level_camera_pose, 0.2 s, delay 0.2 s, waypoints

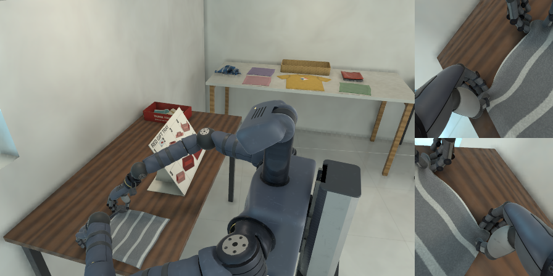R -392 907 945, 0 100 0, -100 0 -9, 24, tips 16 31 122, 21 67 124, 4 72 124, -12 70 122, -28 72 109. L -440 909 764, 0 100 0, 78 0 -62, 4, tips 17 -44 118, 21 -61 123, 4 -66 123, -13 -68 122, -27 -70 109. Base. Camera 1703, -1 50 87, 100 1 0
R402727486500600500400500491024t500500500i500500500m500500500r500500500l500500500 L390727441500600500578500438004t500500500i500500500m500500500r500500500l500500500 B500500500

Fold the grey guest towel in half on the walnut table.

R402727486500600500400500491000t502520494i500487497m500490499r500492500l500492500 L390727440499600501578501438011t499509504i500499502m500503501r500505500l500506500
